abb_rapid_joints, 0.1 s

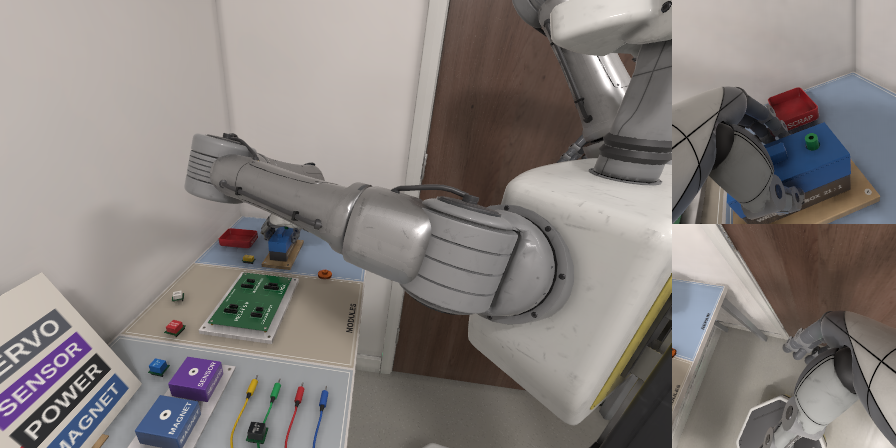R joints 145 18 96 133 -127 -96 -58, 234 -335 388, -3 74 -67, 70 -46 -55, 104, tips 9 -10 133, 25 112 135, 7 113 135, -11 113 131. L joints 85 48 -92 92 -138 77 -48, 733 199 67, 38 -10 -92, -61 -78 -16, 49, tips 13 -18 134, 25 -83 135, 6 -83 136, -11 -83 131. Torso joints 654. Base. Camera -97 487 534, 78 -45 -44, -49 -87 3
T_ROB_R: MoveAbsJ [144.6,17.9,95.6,132.8,-126.9,-95.5,-58.0], vmax, fine, tool0;
T_ROB_R: g_MoveTo 103.7;
T_ROB_R: Set_thumb [8.7,-10.1,133.0];
T_ROB_R: Set_index [24.9,112.4,134.9];
T_ROB_R: Set_middle [6.5,112.7,135.3];
T_ROB_R: Set_ring [-11.4,113.2,131.3];
T_ROB_L: MoveAbsJ [85.5,48.4,-92.1,92.0,-137.5,77.2,-47.9], vmax, fine, tool0;
T_ROB_L: g_MoveTo 48.7;
T_ROB_L: Set_thumb [13.3,-18.3,133.6];
T_ROB_L: Set_index [25.3,-83.5,135.4];
T_ROB_L: Set_middle [6.1,-82.9,135.5];
T_ROB_L: Set_ring [-11.1,-82.8,131.2];
Set_torso [654.4];
Set_base [0.0,0.0,0.0];

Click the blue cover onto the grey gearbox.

T_ROB_R: MoveAbsJ [144.6,17.6,95.6,132.6,-126.8,-95.8,-57.6], vmax, fine, tool0;
T_ROB_R: Set_thumb [8.8,-9.9,133.1];
T_ROB_R: Set_index [24.9,112.2,134.9];
T_ROB_R: Set_middle [6.5,112.7,135.4];
T_ROB_R: Set_ring [-11.4,113.0,131.4];
T_ROB_L: MoveAbsJ [85.3,48.1,-92.3,91.4,-137.4,77.0,-48.3], vmax, fine, tool0;
T_ROB_L: g_MoveTo 33.9;
T_ROB_L: Set_thumb [15.2,-46.6,127.8];
T_ROB_L: Set_index [23.5,-65.4,132.2];
T_ROB_L: Set_middle [6.4,-74.0,134.0];
T_ROB_L: Set_ring [-11.1,-78.0,130.5];
Set_torso [653.3];
Set_base [0.1,0.0,0.0];
